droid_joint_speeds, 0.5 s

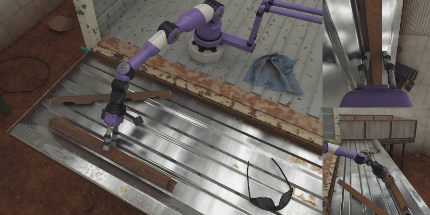R joints 18 77 35 -22 27 -93, 589 -95 29, 66 14 -73, 74 0 67, 30. Camera 909 289 901, -51 -29 -81, -49 87 0

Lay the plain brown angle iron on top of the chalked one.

[0.00, 0.04, -0.02, 0.00, -0.01, -0.01, 0.78]
